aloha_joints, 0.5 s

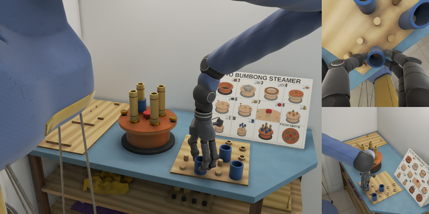R joints 82 52 -125 115 -54 -21 -82, 544 -329 52, 0 -1 -100, -64 -77 1, 41, tips 0 -33 177, 15 31 178, -15 31 178. Torso joints 905. Base. Camera -397 -613 696, 83 39 -40, 43 -90 0
[1.431, 0.905, -2.176, 2.007, -0.946, -0.368, -1.434, 0.27, 0.000, -0.033, 0.177, 0.015, 0.031, 0.178, -0.015, 0.031, 0.178, 0.905, 0.000, 0.000, 0.000]

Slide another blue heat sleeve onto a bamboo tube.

[1.463, 0.915, -2.174, 2.037, -0.973, -0.356, -1.416, 0.16, 0.000, -0.022, 0.174, 0.015, 0.023, 0.176, -0.015, 0.025, 0.177, 0.905, 0.000, 0.000, 0.000]
